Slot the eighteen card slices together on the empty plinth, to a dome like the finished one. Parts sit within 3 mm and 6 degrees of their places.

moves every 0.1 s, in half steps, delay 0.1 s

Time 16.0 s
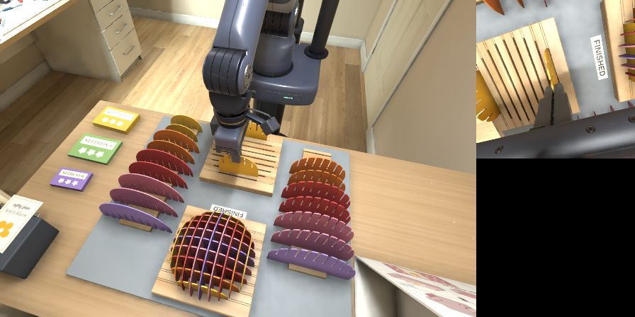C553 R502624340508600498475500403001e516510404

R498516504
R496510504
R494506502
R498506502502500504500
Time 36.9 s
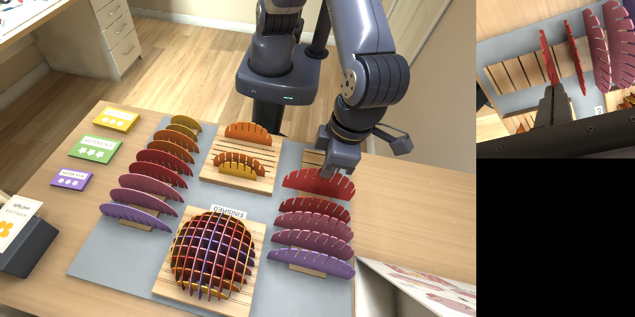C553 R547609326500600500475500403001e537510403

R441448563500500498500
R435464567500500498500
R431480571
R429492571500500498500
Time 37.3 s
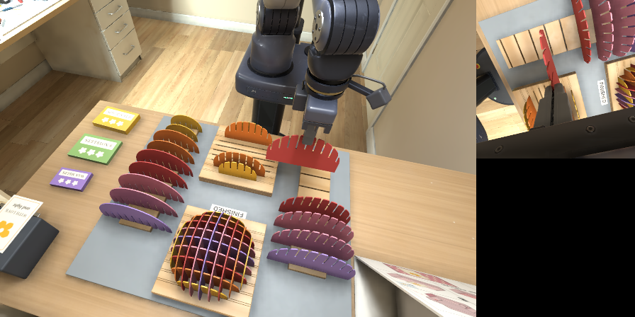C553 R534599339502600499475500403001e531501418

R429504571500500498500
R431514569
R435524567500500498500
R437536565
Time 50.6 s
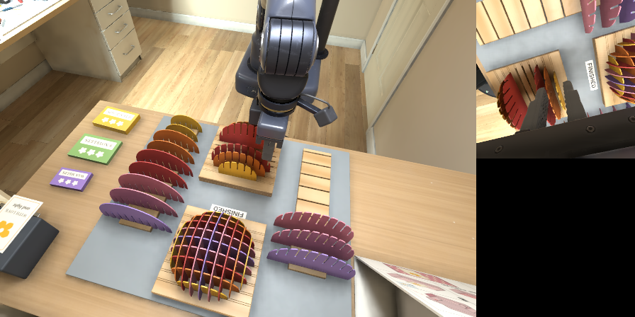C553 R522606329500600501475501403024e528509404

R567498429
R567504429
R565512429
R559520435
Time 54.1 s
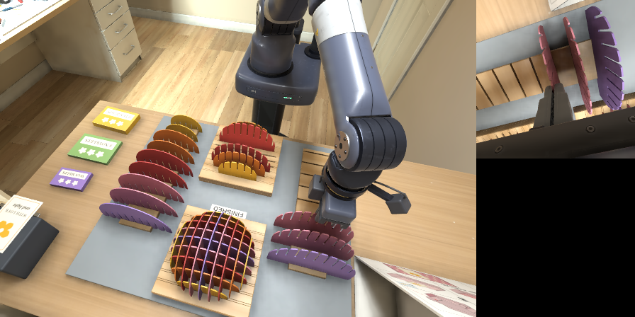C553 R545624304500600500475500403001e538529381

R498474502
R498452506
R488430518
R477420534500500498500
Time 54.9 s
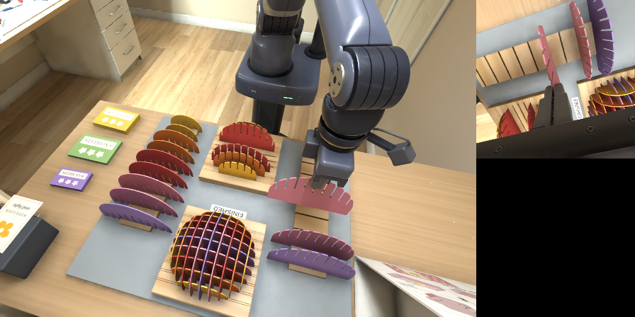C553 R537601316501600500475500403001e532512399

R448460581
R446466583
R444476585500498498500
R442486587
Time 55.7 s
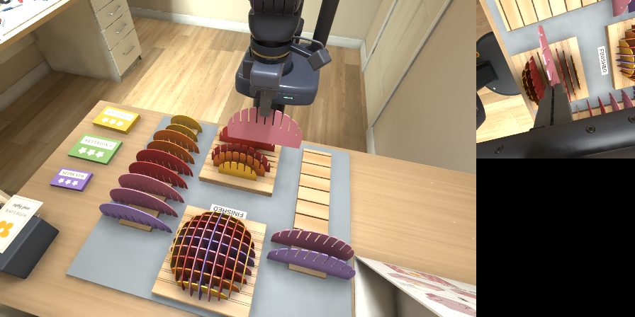C553 R512596355504600499476499403001e526498429

R467570547
R479574530500500500500
R490564516
R496546506500500500500
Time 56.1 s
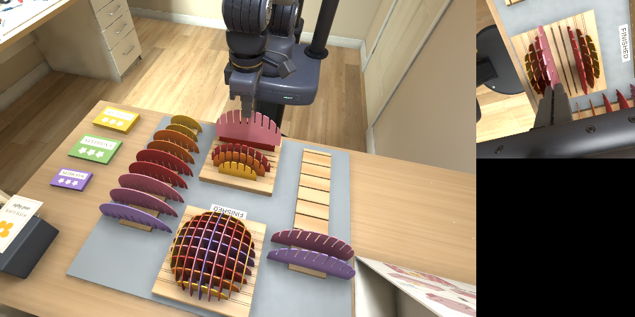C553 R507610362505600499476500403001e523499426

R498524502
hold
hold
hold
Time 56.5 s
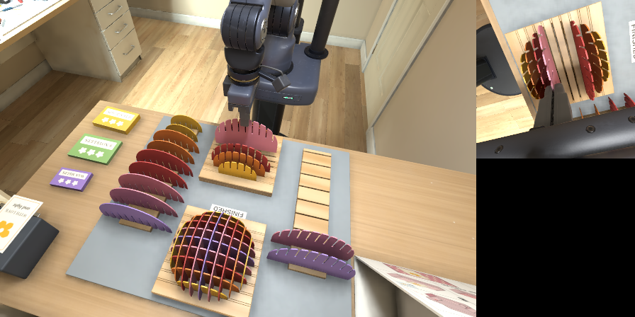C553 R507614362505600499476500403001e523500424

hold
R500498500
R502500498
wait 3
R498504502
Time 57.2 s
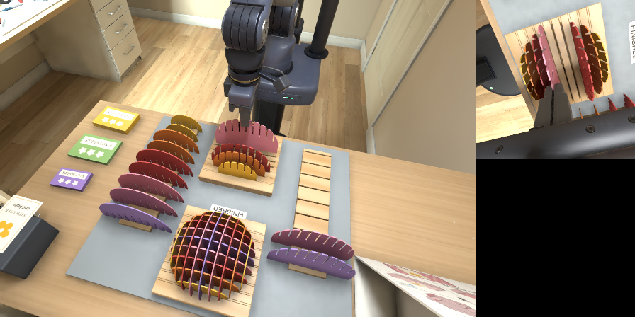C553 R507615362505600498476500403001e523500424

R498512504
R498516504
R498514502
R496510502
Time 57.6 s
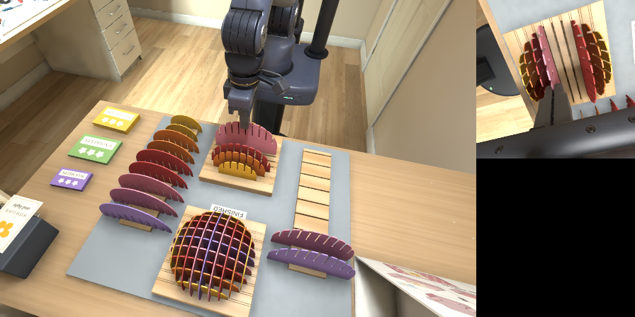C553 R507618362505600499476500403001e522500422

R496506502
R498506500500500502500
R502510498502500506500
R504512498502500508500
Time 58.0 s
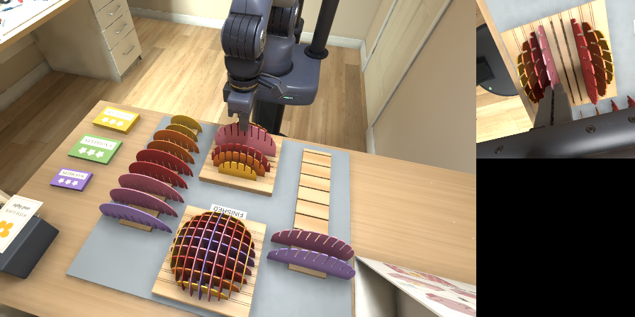C553 R507620362502600500476500403001e522501421

R504512500502500506500
R502508502
R500506502
hold
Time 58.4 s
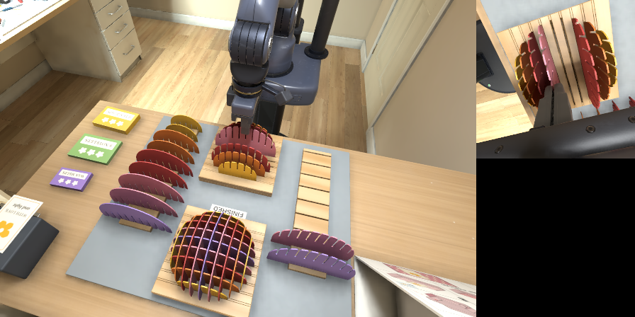C553 R507621362500600500476500403001e522502419

hold
R500502500500500500510
R500500500500500500509
hold
hold
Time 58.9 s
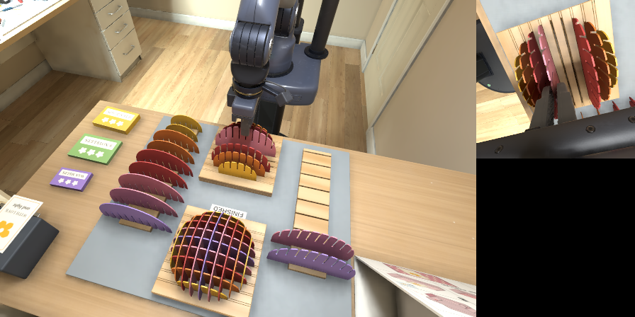C553 R507622362500600500476500403010e522502419

R498496502
R498478502
R502456498500500500514
R510448486
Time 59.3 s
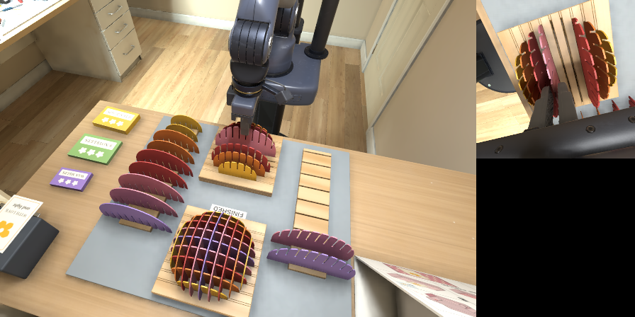C553 R507617362500600500476500403010e523500422

R519452468
R531460441
R540468421
R546476411
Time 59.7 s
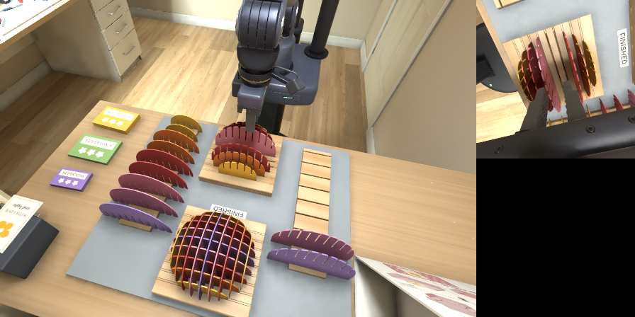C553 R514608350500600500476500403024e525501419

R548482407
R548490409
R548494409
R548498409
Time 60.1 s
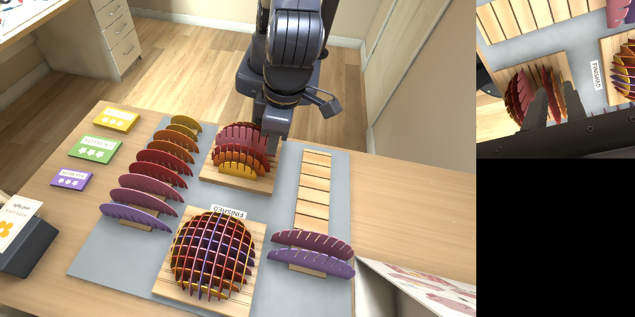C553 R523605331500600501476501403024e529508404

R548502409
R548506407
R546512409
R544520415
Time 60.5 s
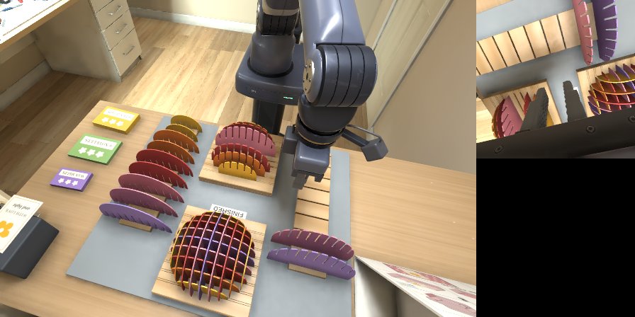C553 R534606310500600501475501403024e533521388

R540526423
R529532443
R519534464
R508520486
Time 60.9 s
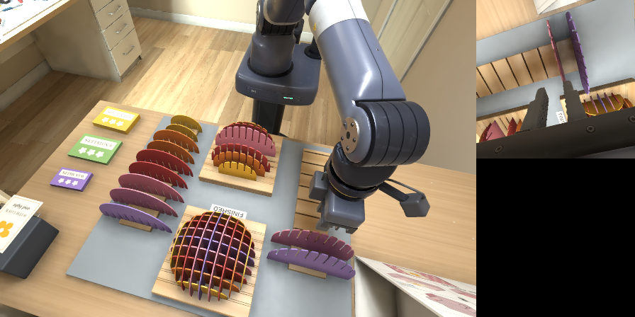C553 R542614294500600501475501403024e536535377

hold
hold
hold
hold
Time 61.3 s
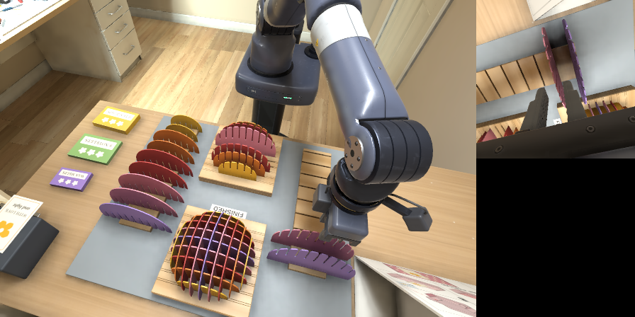C553 R543615294500600500475500403024e537536376

R496496502
hold
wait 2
R498514504
R498528504
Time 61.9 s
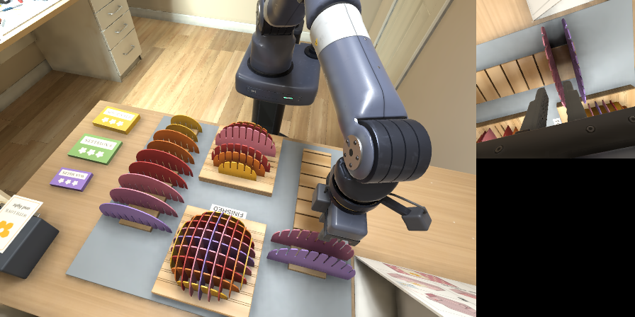C553 R542615294500600500475500403024e536536376

R498532502
R498528502500500500492
R500522502
R500514502
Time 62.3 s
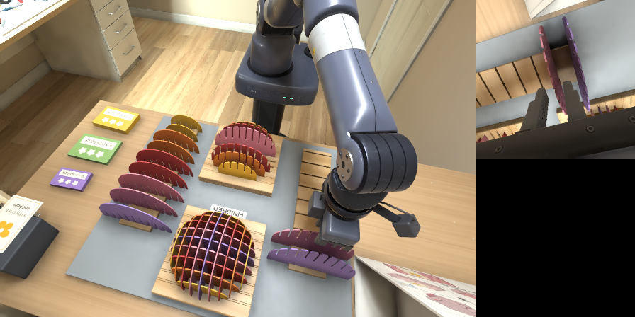C553 R542622294500600501475500403019e536538375

hold
R498500502
R498498502500500500484
hold
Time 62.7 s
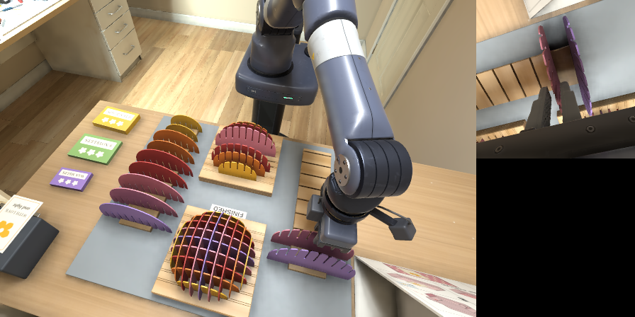C553 R542624294500600500475500403011e537539374

hold
hold
R498494504
R498476504
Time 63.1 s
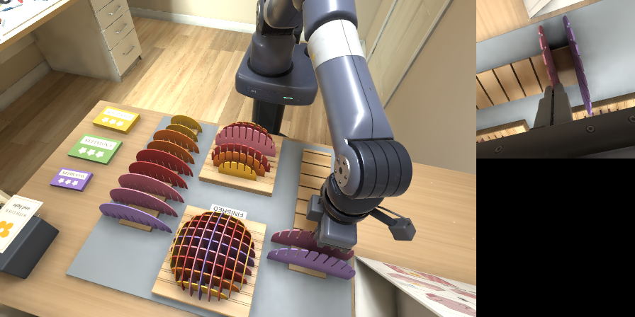C553 R542624294500600501475501403001e536538375

R496454506
R487438524
R473436545500500498500
R459434563
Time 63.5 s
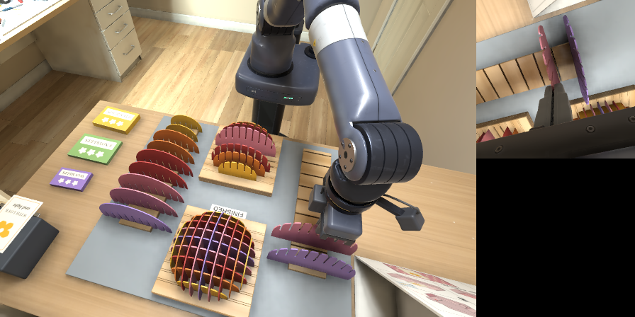C553 R539612299500600500475500403001e535530380

R452440575498500498500
R448446583
R446450587500500498500
R444456587
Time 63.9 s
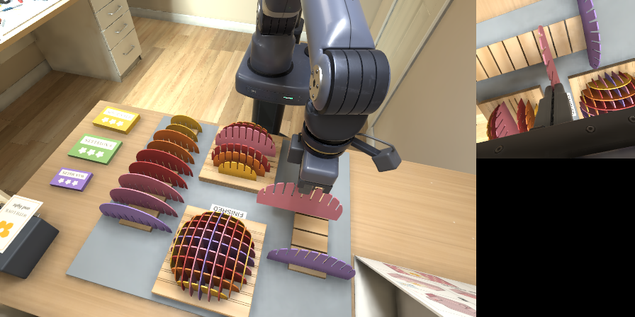C553 R530601314501600499475499403001e530514397

R442460589500500498500
R444464589
R444470589500500498500
R442476589
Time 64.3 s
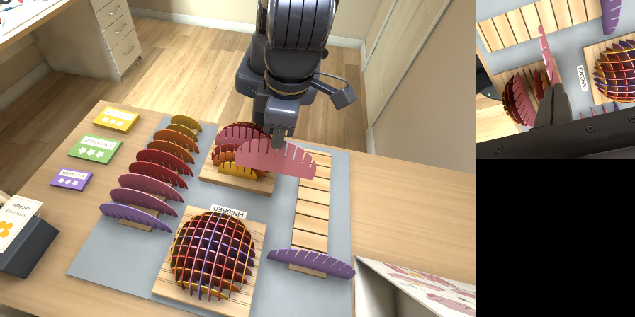C553 R518593333503600499475499403001e526503415

R444484587500500498500
R452498577
R463514559
R477536534
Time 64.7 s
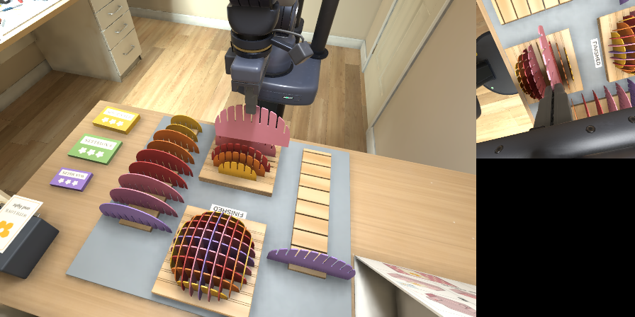C553 R507591351505600498475499403001e524498428

R488556514
R496574502
R500582500
R500570500
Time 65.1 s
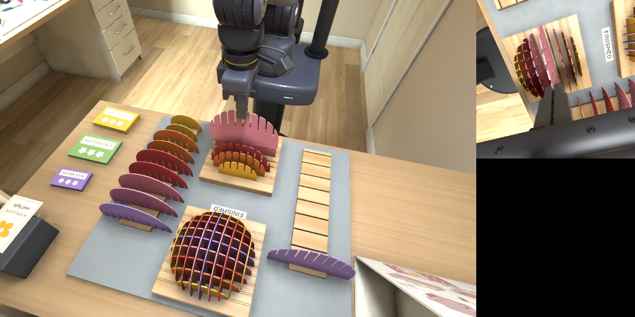C553 R504607354504600499475500403001e522500422

R500552502
R500524502
R500506502
hold
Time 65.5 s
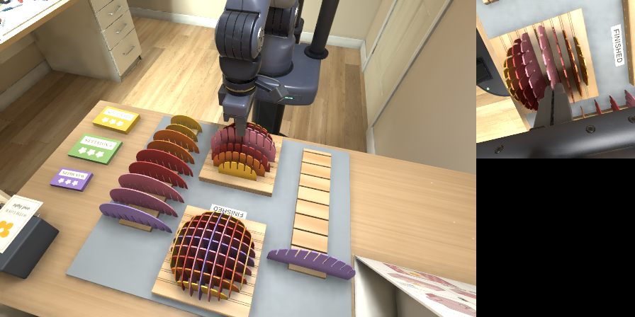C553 R504614354504600498475500403001e521502418

hold
hold
hold
R500500500
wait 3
R500508502
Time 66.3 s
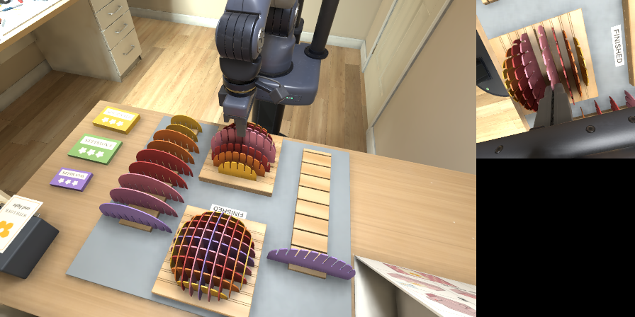C553 R504614353504600498475500403001e521502418

R500516502
R500516502
R500514502
R496510502
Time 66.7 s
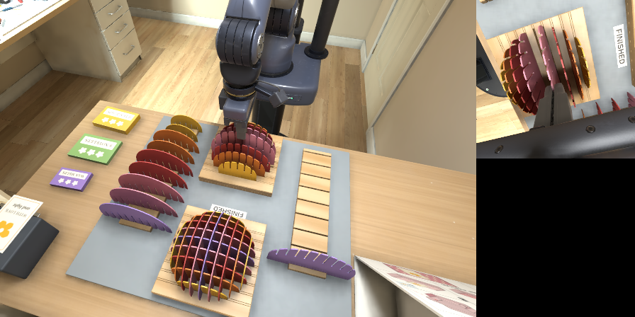C553 R505617354504600499475500403001e520503416

R494506502
R498506500502500502500
R502508500502500504500
R504512500502500506500
